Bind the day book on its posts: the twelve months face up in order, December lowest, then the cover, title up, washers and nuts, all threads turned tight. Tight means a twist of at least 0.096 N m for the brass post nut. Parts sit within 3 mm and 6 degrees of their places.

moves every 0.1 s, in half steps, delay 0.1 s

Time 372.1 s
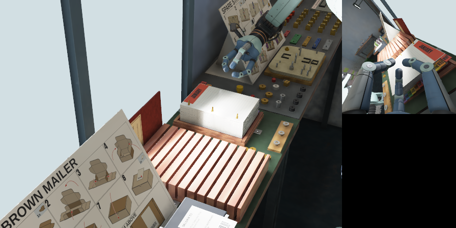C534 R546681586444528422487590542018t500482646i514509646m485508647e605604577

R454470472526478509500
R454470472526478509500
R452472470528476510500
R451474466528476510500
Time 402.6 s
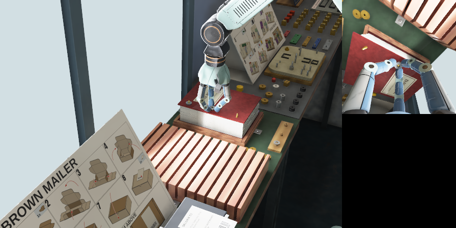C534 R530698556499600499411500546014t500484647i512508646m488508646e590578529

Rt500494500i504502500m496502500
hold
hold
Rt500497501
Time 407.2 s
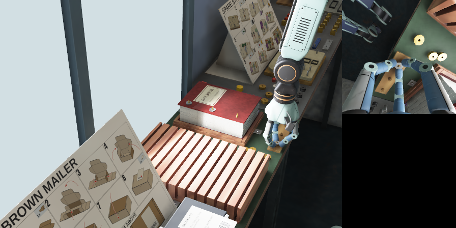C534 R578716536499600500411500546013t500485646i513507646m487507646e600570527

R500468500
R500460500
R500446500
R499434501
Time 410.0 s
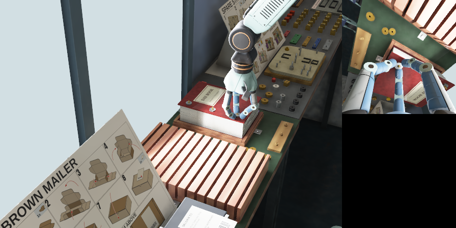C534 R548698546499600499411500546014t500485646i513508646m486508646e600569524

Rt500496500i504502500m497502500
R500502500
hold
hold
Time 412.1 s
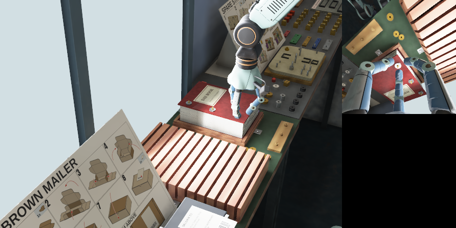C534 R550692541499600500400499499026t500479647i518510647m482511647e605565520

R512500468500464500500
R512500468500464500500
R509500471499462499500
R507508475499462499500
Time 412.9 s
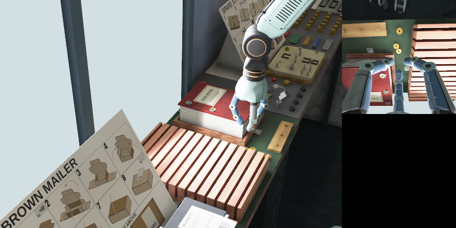C534 R554695529500600500417499445026t500479647i518510647m482511647e605564517

R500532500500462500500
R500532500500462500500
R500532500500466500500
R500528500500470500500
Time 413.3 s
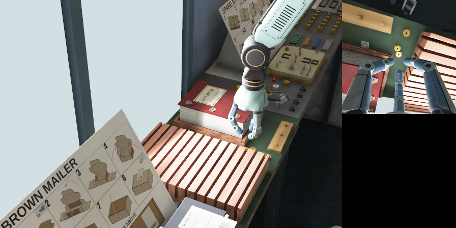C534 R554703529500600499436499423026t500479647i518510647m482511647e600567519

R500522500500476500500
R500514500500482500500
R500510500500488500500
hold
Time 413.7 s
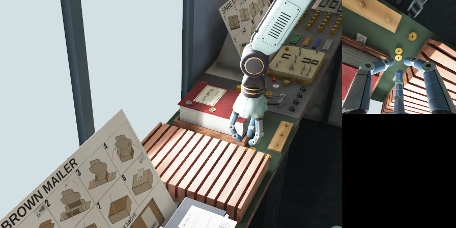C534 R554708530500600499452499412026t500479647i518510647m482511647e596570520

hold
hold
R500508500500504500500
R500516500500510500500
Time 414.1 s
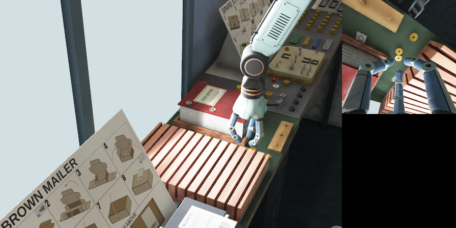C534 R554709530500600499453499412026t500479647i518510647m482511647e596570520

R501522501500516500500
R501524501500516500500
R500524500501512501500
R500526500
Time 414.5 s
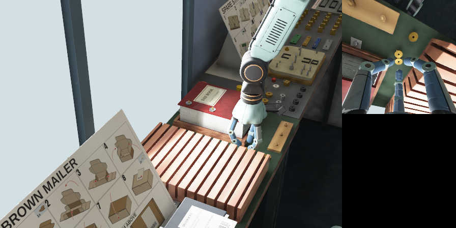C534 R554713530500600499444499417026t500479647i518510647m482511647e592573521

R500522500500504500500
R499518501t500505500i495497500m504497500
R499512501
Rt500505500i495497500m505497500
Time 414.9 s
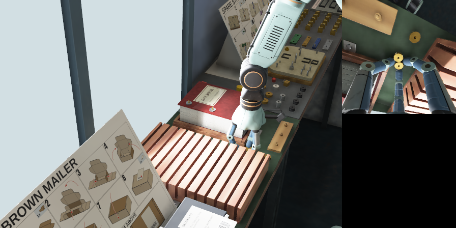C534 R554718530500600500442499418022t500481647i516509647m483510647e589576523

Rt500505500i495497500m505497500
Rt500501500i499499500m501500500
Rt500504498i494497497m505497497
Rt500507496i490495494m509495494
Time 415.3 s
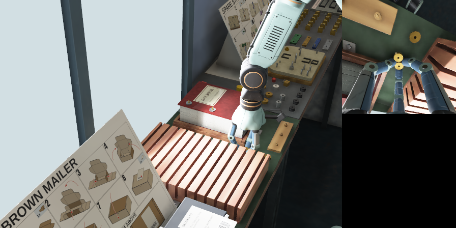C534 R554718530499600499442499418017t500484647i514508648m485508647e589576523

R501502499t500509495i488493493m512493493
R501490499m511494494
R500476500
R500464500
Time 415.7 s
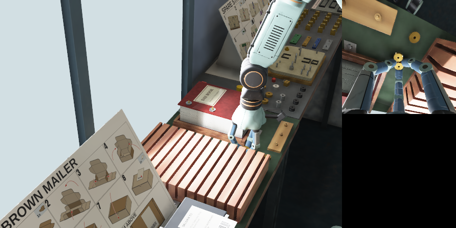C534 R554717530500600500442499418014t500485646i513507646m486508646e589576522

R500456500
R500440500
R500424500
R499412501500498500500
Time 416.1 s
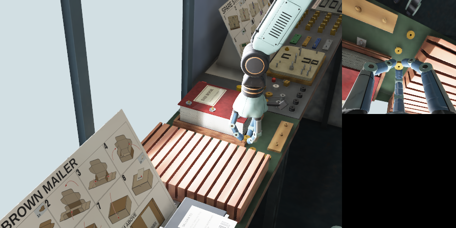C534 R554705530499600500442499418014t500485646i513507646m487508646e597570520

R496410504500494500500
R484442515499482499500
R470480524499470499500
R463498530500464500500
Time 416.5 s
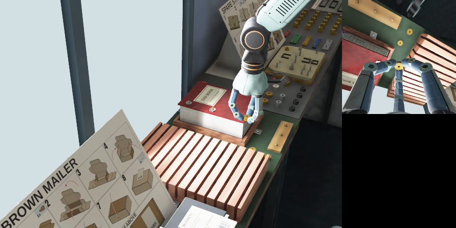C534 R552690532499600499450499413014t500485646i513507646m487508646e608563516

R464502529500462500500
R467502529500462500500
R467502529500464500500
R464502529501464501500
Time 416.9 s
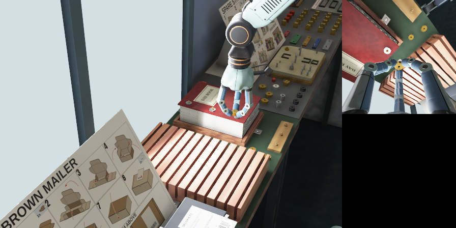C534 R544690538500600499477499403014t500485646i513507646m487508646e603566519

R466502528501464501500
R467500529500464500500
R467500529500464500500
R464502529501464501500
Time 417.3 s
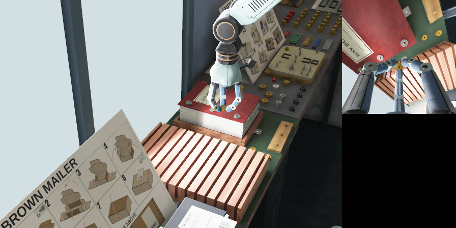C534 R536690545500600499505499400014t500485646i513507646m487508646e598570522

R466500528501464501500
R467500529500464500500
R467500529500464500500
R464502529501464501500
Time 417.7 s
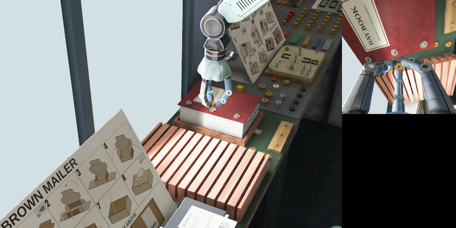C534 R529690551500600499532499405014t500485646i513507646m487508646e593574525

R464502529501464501500
R467500529500464500500
R467500529500464500500
R467502529500466500500
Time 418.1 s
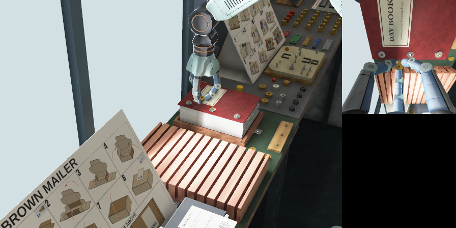C534 R521690558500600499558499418014t500485646i513507646m487508646e588579528

R467500526501466501500
R472500522501470501500
R479500519500478500500
R485500513500484500500i489494494m510493495
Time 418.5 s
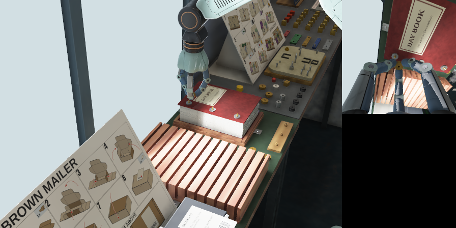C534 R514690563500600500575500434014t500485646i513507646m487508646e583585531

R491500508501490501500
R496500504
R499500501500498500500
hold
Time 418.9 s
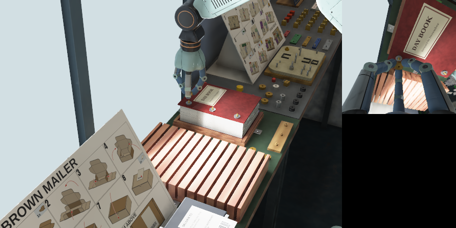C534 R512690565500600500580500439014t500485646i513508646m486507646e582587532

hold
R501510499
R501520499
R500520500
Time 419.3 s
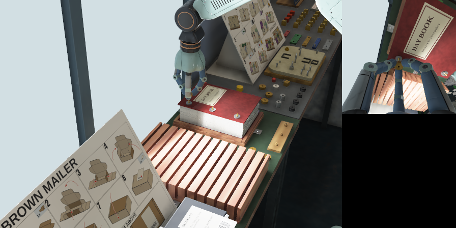C534 R513692564500600500580500440014t500485646i513508646m486507646e582587532

R499516501
R500510500
R500508500
R500506500
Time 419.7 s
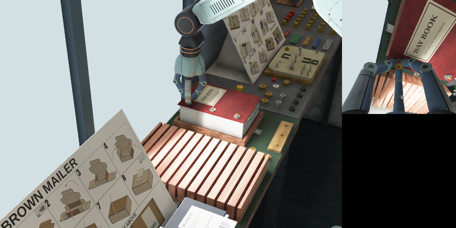C534 R513695565500600500580500440014t500485646i513508646m486507646e581589533

R500508500
R500508500
R500506500
hold
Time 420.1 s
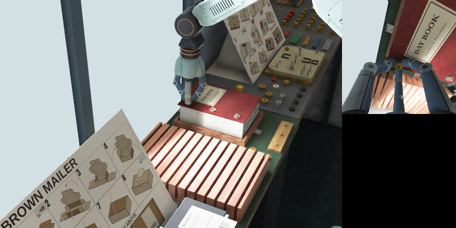C534 R513696565500600500580500440014t500485646i513507646m486507646e580590533

Rm511495495
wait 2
R499504499500544500500
R499504499500588500500i490493495
R500504500500602500500
R500504500500604500500
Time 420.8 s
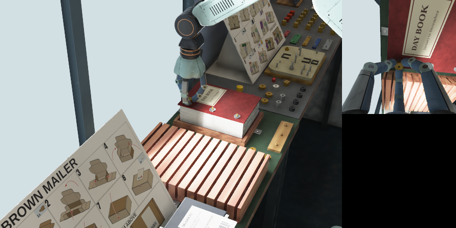C534 R512696565500600500557500418014t500485646i514507646m487508646e580590533

R500504500500606500500
R500504500500606500500
R501504499500604500500t500507497i488495494m509493495
R501504499500604500500
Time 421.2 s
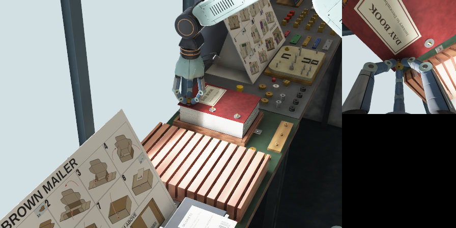C534 R512696565499600500481500402014t500485646i514506646m488508646e580590533

R500504500497606500500
R500504500497604500500
R500504500500604500500
R501504499500604500500
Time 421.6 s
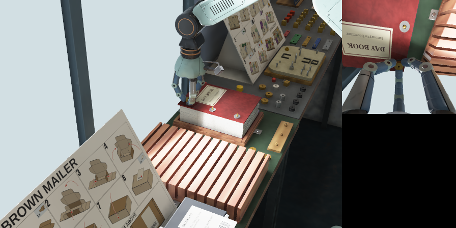C534 R512696565499600499418498443014t500484646i514506646m487507646e580590533

R501504499500606500500
R500504500499604499500
R500504500499604499500
R501504499500604500500
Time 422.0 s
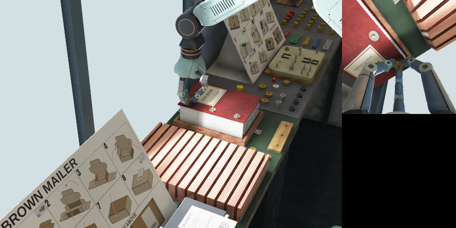C534 R512696565499600499402499518014t500484646i513506646m487507646e580589533

R501504499500604500500t500508497i488496495m509493495
R501504499500604500500
R500504500500606500500
R500504500499606499500
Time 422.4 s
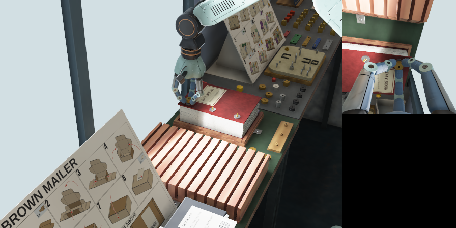C534 R512696565499600500443499582014t500485646i513507646m487507646e580589533

R501504499499604499500
R501504499500598500500t500506497i492496496m507495496
R500504500500566500500t500502499i497499499m503498499
R500504500500534500500t500499500i501500500m499500500
